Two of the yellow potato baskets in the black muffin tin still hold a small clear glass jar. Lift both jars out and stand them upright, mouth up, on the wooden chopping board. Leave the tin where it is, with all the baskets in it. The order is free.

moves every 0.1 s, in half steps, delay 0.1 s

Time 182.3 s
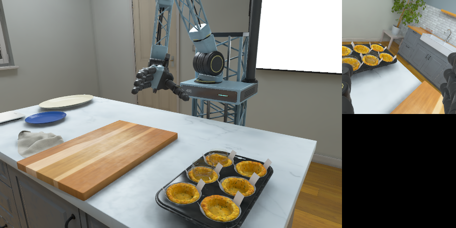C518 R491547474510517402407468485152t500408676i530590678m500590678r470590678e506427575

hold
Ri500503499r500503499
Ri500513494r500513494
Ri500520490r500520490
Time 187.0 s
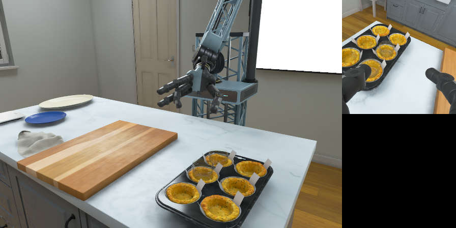C518 R521558456481550416402489516094t500440676i530625657m500557678r470625657e583427559

R532512478510512493500e567522502
R547518467515518490500e575528504
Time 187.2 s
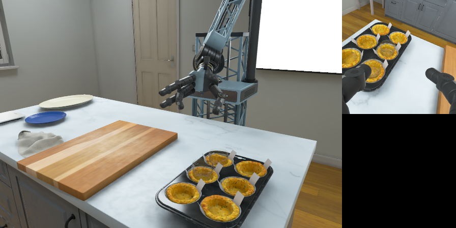C518 R523558455478553418402490519094t500440676i530625657m500557678r470625657e587429559

R555524458519524488500e569528502
R555526453522526488500e552526494
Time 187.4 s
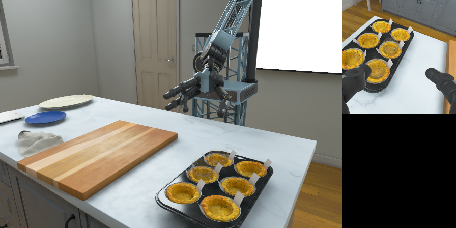C518 R528561451476558422403493525094t500440676i530625657m500557678r470625657e595431559

R549534447524526486500e523522478
R542538443524524486500e489514462
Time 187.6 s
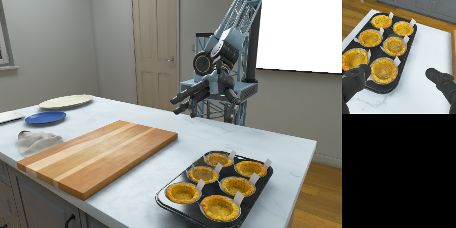C518 R533564447471565430406495533094t500440676i530625657m500557678r470625657e601434559

R524534451519520488500
R506526462514516491500
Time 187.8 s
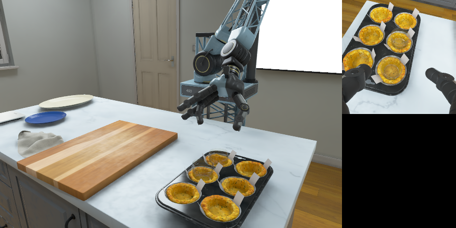C518 R538568441468572438409496542094t500440676i530625657m500557678r470625657e601436555

R498516479508510494500
R500506492
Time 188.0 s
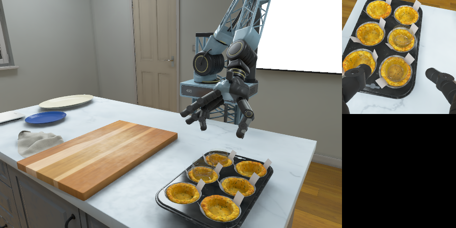C518 R539571437467575443411496546094t500440676i530625657m500557678r470625657e596437550

hold
hold
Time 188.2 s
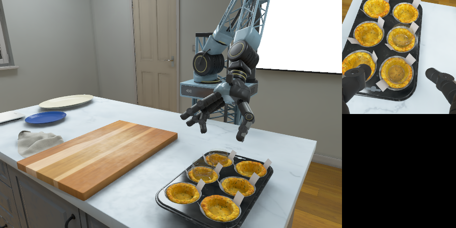C518 R539572435467577446413496549094t500440676i530625657m500557678r470625657e594437549

hold
hold
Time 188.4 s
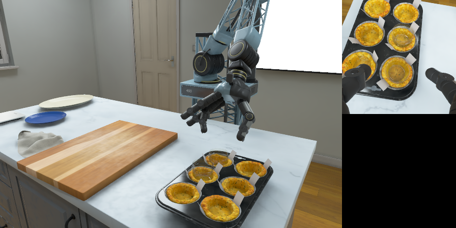C518 R539572436467577446413497549094t500440676i530625657m500557678r470625657e594436549

R497514497t500502500m500498500
R495530493t500505500m500494500
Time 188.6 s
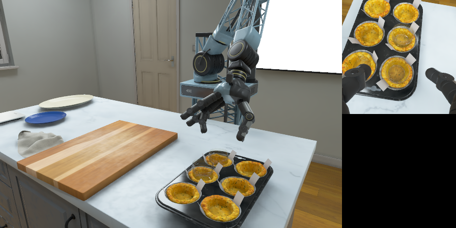C518 R539572436467577446413497549094t500440676i530625657m500557678r470625657e594436549

R495550487t500509500m500491500
R495560485t500511500m500489500
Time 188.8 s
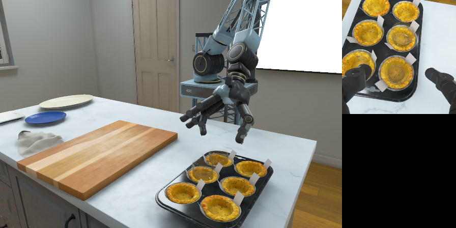C518 R538575435467577446413497549091t500441676i530625657m500555678r470625657e595438546

R495556487m500488500e534548455
R494546492t500509500m500495500e534542466
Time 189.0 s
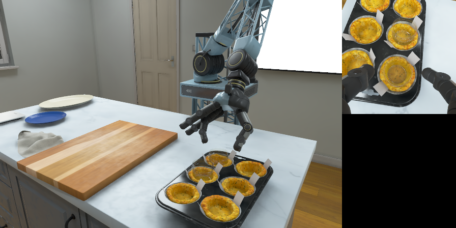C518 R538581433467577446413497549079t500447676i530625657m500549678r470625657e597443541

R497532497t500504500m500495500
R499520499t500505500m500496500
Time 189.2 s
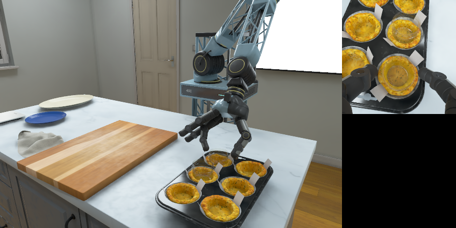C518 R537586432467577446413497549070t500451676i530625657m500544678r470625657e601448537

R499510499t500505500
Rt500503499i500499501m500496499r500499501
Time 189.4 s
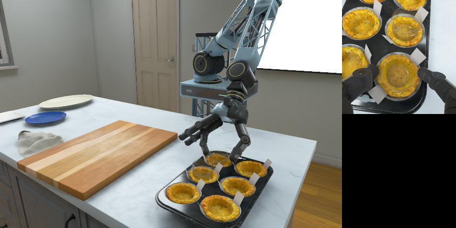C518 R537589432467577446413497549064t500454676i530625657m500542678r470625657e602450536

Rt500506499i500494505m500491498r500494505
Rt500509498i500493506m500486497r500493506
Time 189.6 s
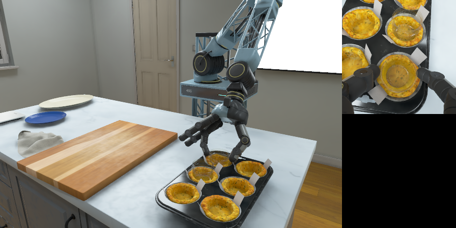C518 R537589432467577446413497549062t500455676i530625657m500541678r470625657e603450535

R499500501t500510499i500492506m500486498r500492506
R499498501t500511498i500492506m500486497r500492506
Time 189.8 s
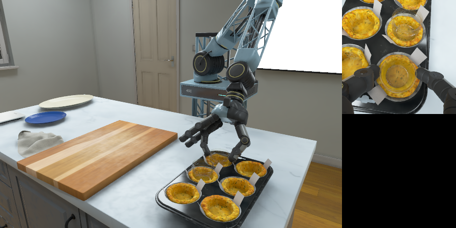C518 R537589432467577446413497549058t500457676i530620660m500538677r470620660e603450535

R500494500i500492506m500486497r500492506
R500484500i500492505m500485497r500492505
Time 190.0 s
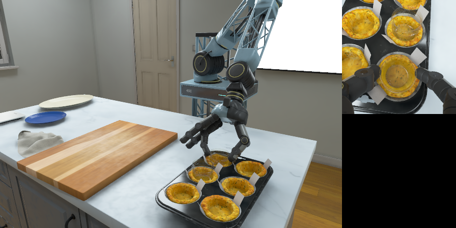C518 R537589432467577446413497549057t500457676i530616664m500538678r470616664e603450535

R500474500i500492505r500492505
R499466501i500492505r500492505
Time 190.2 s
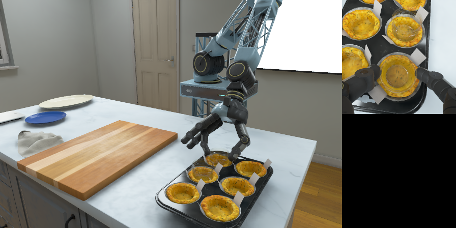C518 R537589432467577446413497549057t500458675i530612667m500538677r470612667e602449536

R499466501i500492505r500492505
R500478500i500492505r500492505
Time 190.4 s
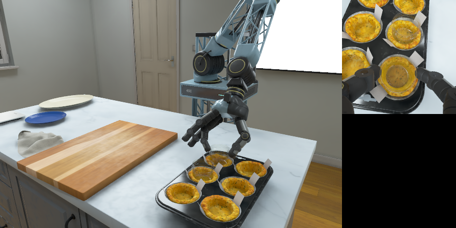C518 R537585432467577446413497549057t500458675i530606670m500538678r470606670e599446538

Ri500492504r500492504
hold
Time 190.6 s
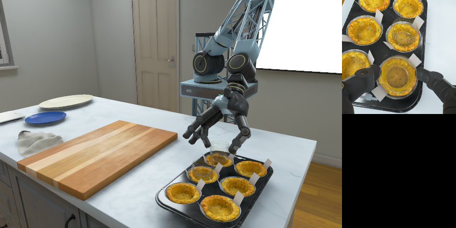C518 R537582432467577446413497549057t500458675i530603673m500538678r470603673e597444540

hold
R497480503i500497501r500497501
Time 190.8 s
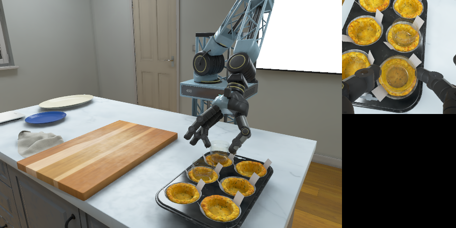C518 R537582432467577446413497549057t500458675i530597675m500538678r470597675e597444540

R492462506
R468448517
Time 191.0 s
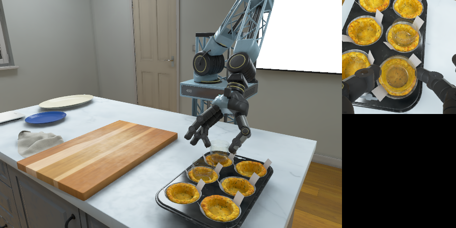C518 R537581432467577446413497549057t500458675i530596676m500538678r470596676e596443541

R443446529
R421458538
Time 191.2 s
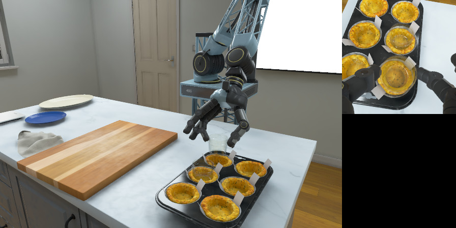C518 R535575433467577446413497549057t500458675i530594676m500538678r470594676e592439544

R411478546
R407494548
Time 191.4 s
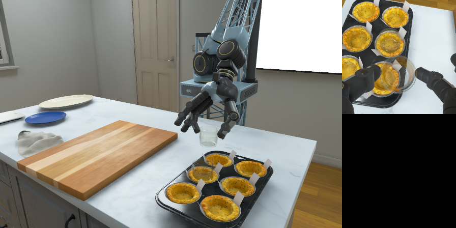C518 R526570437467577446413497549057t500458675i530594676m500538678r470594676e585434548

R404500548e456488500
R404502548e453490498
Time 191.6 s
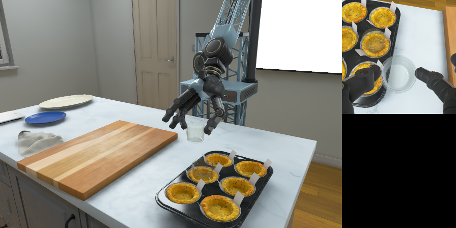C518 R517570442467577446413497549057t500458675i530594676m500538678r470594676e580432549

R403502549
R404502548
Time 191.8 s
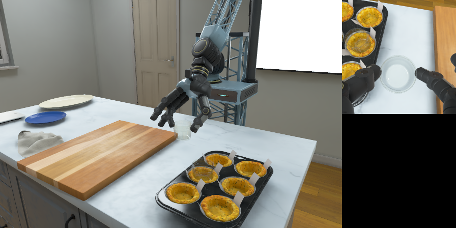C518 R506570447467577446413497549057t500458675i530594676m500538678r470594676e575431548

R404502548
R404504548
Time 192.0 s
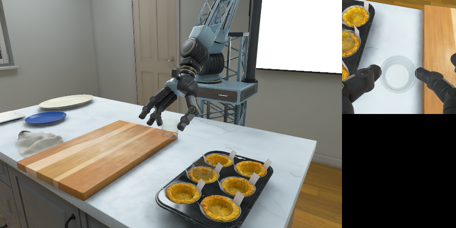C518 R496570452467577446413497548057t500458675i530594676m500538678r470594676e570430548

R406506549e447500492
R407514548e451506482
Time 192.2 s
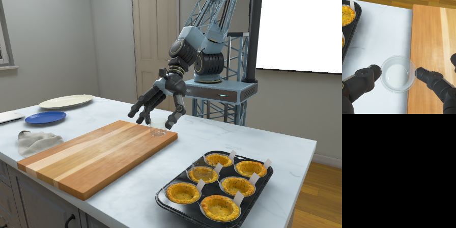C518 R486571457467577446413497548057t500458675i530594676m500538678r470594676e565430547

R411524546e458518466
R424546538e472536439
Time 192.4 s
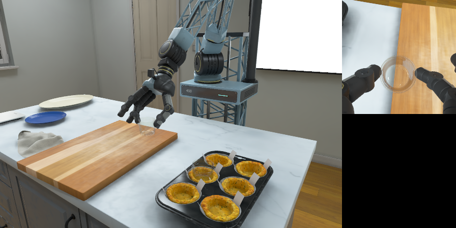C518 R476572462467577446413497549057t500458675i530594676m500538678r470594676e559431545

R440564529e483552421
R465564517500500503500e496556425
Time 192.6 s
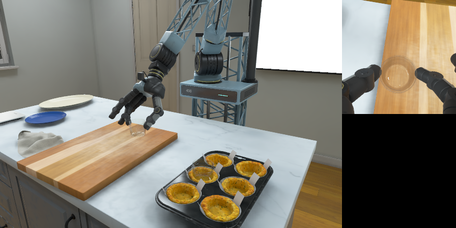C518 R468576467468577446413497548057t500458675i530594676m500538678r470594676e556434539

R489552506e505548442
R499534501e508532461
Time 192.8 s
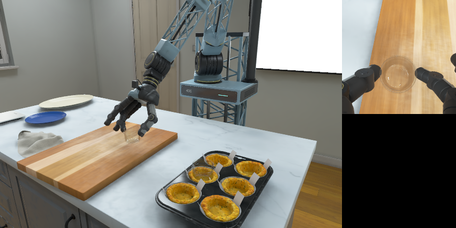C518 R463584468467577446412497548057t500458675i530594676m500538678r470594676e555440531

R500520500e505520477
R500508500e502508491
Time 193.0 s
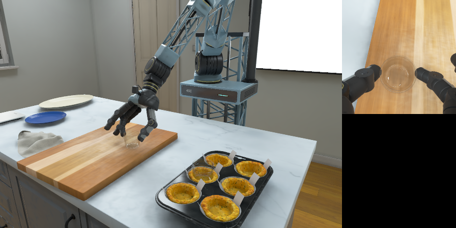C518 R463588469467577446413496548057t500458675i530594676m500538678r470594676e555444527

Re501504496
hold
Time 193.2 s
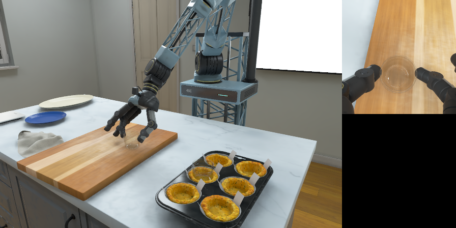C518 R463588469467577445413497548057t500458675i530594676m500538678r470594676e556444526

hold
Rt500505500m500492499
R503502500t500499500m500499500
R503500500m500501500
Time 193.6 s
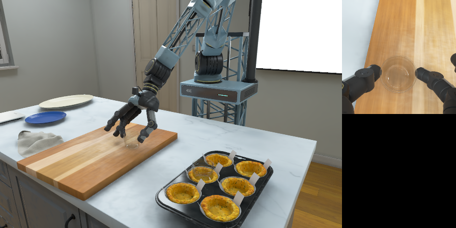C518 R463588469467577445413496548057t500458675i530594676m500538678r470594676e556444526

R503496500t500499500
R503480503t500499500
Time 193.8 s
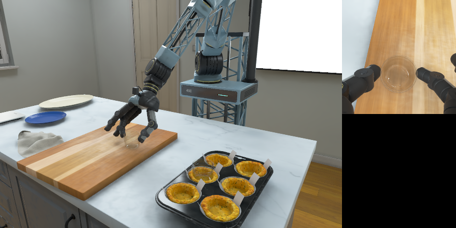C518 R463588469467577446413496548060t500457675i530594676m500540678r470594676e556444526

R507458504t500498500m500501500
R523434499t500495500i500502499m500505500r500502499
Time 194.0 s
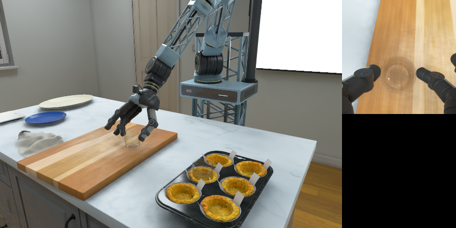C518 R464586469467577446413496548060t500457675i530594676m500540678r470594676e556443528

R540424483497498500500t500491500i500515492m500509500r500515492
R562440459t500489500i500517491m500511500r500517491
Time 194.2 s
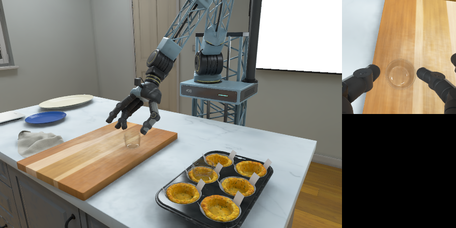C518 R467578468467577445413496548065t500454675i530595676m500542678r470595676e556437535

R574464438499498501500t500488500i500517490m500512500r500517490
R581486425497500503500t500490500i500515490m500510500r500515490
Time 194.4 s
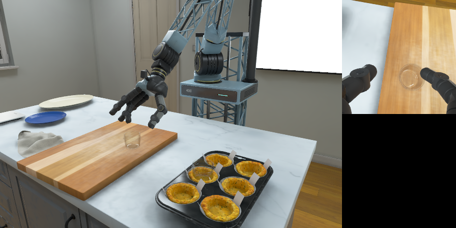C518 R474572463467576444412497548078t500448675i530608669m500549678r470608669e559432542

R583496422496498502500t500494500i500513490r500513490
R583500422496498502500i500510492r500510492
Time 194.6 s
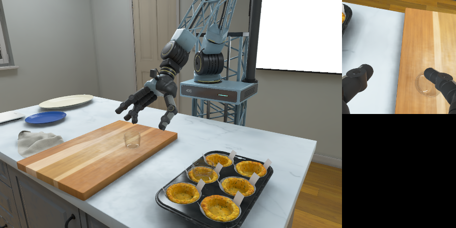C518 R482571455466575444412496548090t500442676i530617663m500556678r470617663e564432543

R579500420496498502500
R582502420496498502500
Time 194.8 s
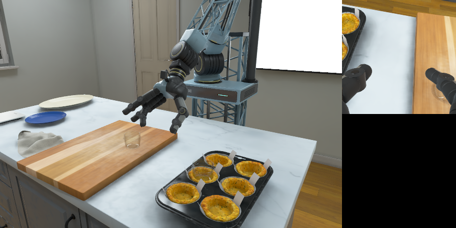C518 R491571447466574442412496547093t500441675i530623659m500557678r470623659e570434541

R582502420496498502500
R579500423496498502500
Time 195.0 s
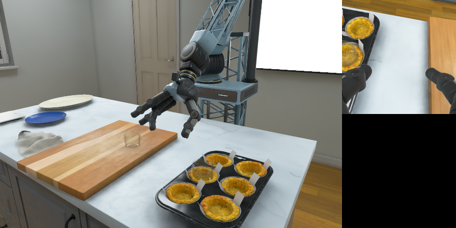C518 R498571440466574442412497547093t500441675i530624658m500557678r470624658e576437539

R579500423496498502500
R579500423494498503500
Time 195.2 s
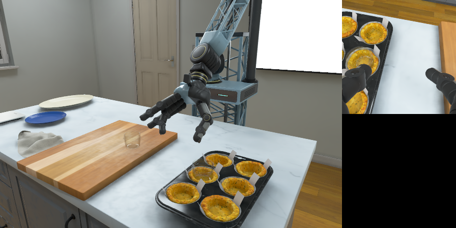C518 R508571430466573440411497546093t500441675i530624658m500557678r470624658e581439538

R576502429
R560502444
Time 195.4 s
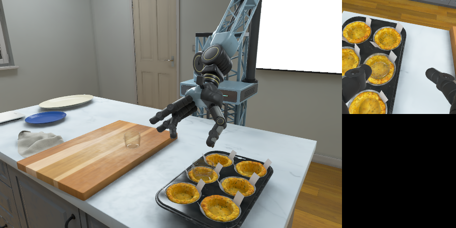C518 R517572422465571439411496546093t500441675i530624657m500557678r470624657e587443536

R537500463497498500500
R516500482
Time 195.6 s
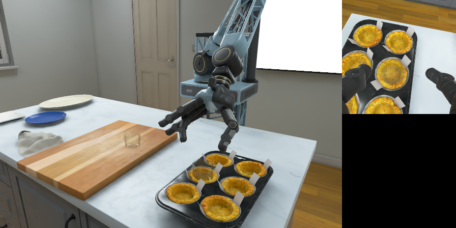C518 R523572416465571439411496546093t500441675i530624657m500557678r470624657e590445534

hold
hold
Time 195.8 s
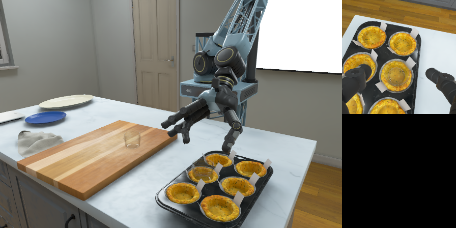C518 R524572415466571438411497545093t500441675i530624657m500557678r470624657e591446533

R499500501
Rt500503500m500498500
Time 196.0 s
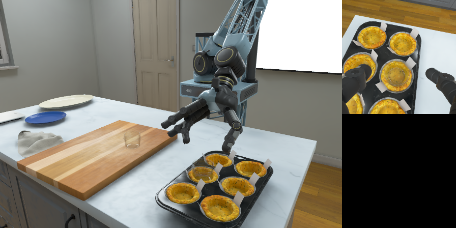C518 R524572415466570438411497545093t500441675i530624657m500557678r470624657e591446533

R498510496500502500500t500506500m500494500
R497524492500504500500t500509500m500491500
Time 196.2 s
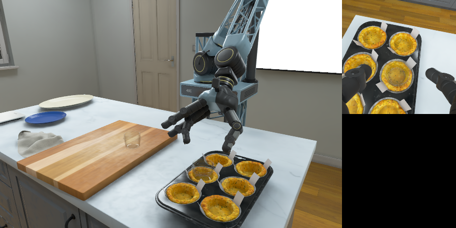C518 R524572415466570438411497545092t500442675i530624657m500557678r470624657e591446533

R495544485500506500500t500511500m500489500
R494556483500506500500t500512500m500489500
